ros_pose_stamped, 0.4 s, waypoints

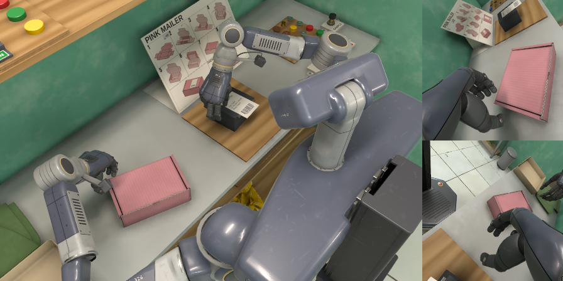R 442 -166 195, 5 -14 -99, -25 96 -15, 41, tips 15 19 125, 24 75 126, 6 74 125, -10 41 66, -21 39 59. L 514 220 164, 4 -5 -100, -37 93 -6, 43, tips 15 -16 124, 21 -74 125, 4 -75 125, -12 -75 122, -27 -77 109. Base. Camera -130 490 1117, 43 -46 -78, -74 -68 -1
right_pose: {position: {x: 0.4420, y: -0.1664, z: 0.1953}, orientation: {x: -0.129, y: 0.989, z: -0.073, w: 0.015}}
right_gripper: {position: 0.0408}
right_thumb: {thumb_x: 0.0154, thumb_y: 0.0188, thumb_z: 0.1246}
right_index: {index_x: 0.0239, index_y: 0.0749, index_z: 0.1256}
right_middle: {middle_x: 0.0064, middle_y: 0.0743, middle_z: 0.1253}
right_ring: {ring_x: -0.0099, ring_y: 0.0407, ring_z: 0.0657}
right_little: {little_x: -0.0210, little_y: 0.0393, little_z: 0.0594}
left_pose: {position: {x: 0.5141, y: 0.2202, z: 0.1642}, orientation: {x: -0.189, y: 0.981, z: -0.028, w: 0.017}}
left_gripper: {position: 0.0430}
left_thumb: {thumb_x: 0.0153, thumb_y: -0.0162, thumb_z: 0.1244}
left_index: {index_x: 0.0211, index_y: -0.0736, index_z: 0.1252}
left_middle: {middle_x: 0.0043, middle_y: -0.0747, middle_z: 0.1253}
left_ring: {ring_x: -0.0120, ring_y: -0.0752, ring_z: 0.1217}
left_little: {little_x: -0.0274, little_y: -0.0769, little_z: 0.1092}
base: {forward: 0.0000, left: 0.0000, turn_left: 0.000}

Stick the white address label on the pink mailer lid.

right_pose: {position: {x: 0.4392, y: -0.2139, z: 0.1948}, orientation: {x: -0.351, y: 0.930, z: -0.102, w: 0.046}}
right_gripper: {position: 0.0411}
right_thumb: {thumb_x: 0.0154, thumb_y: 0.0186, thumb_z: 0.1248}
right_index: {index_x: 0.0241, index_y: 0.0751, index_z: 0.1258}
right_middle: {middle_x: 0.0064, middle_y: 0.0745, middle_z: 0.1255}
right_ring: {ring_x: -0.0099, ring_y: 0.0406, ring_z: 0.0658}
right_little: {little_x: -0.0207, little_y: 0.0393, little_z: 0.0596}
left_pose: {position: {x: 0.5317, y: 0.2070, z: 0.1619}, orientation: {x: -0.098, y: 0.995, z: -0.014, w: 0.013}}
left_gripper: {position: 0.0344}
left_thumb: {thumb_x: 0.0153, thumb_y: -0.0194, thumb_z: 0.1250}
left_index: {index_x: 0.0209, index_y: -0.0733, index_z: 0.1257}
left_middle: {middle_x: 0.0041, middle_y: -0.0743, middle_z: 0.1258}
left_ring: {ring_x: -0.0121, ring_y: -0.0747, ring_z: 0.1217}
left_little: {little_x: -0.0274, little_y: -0.0763, little_z: 0.1094}
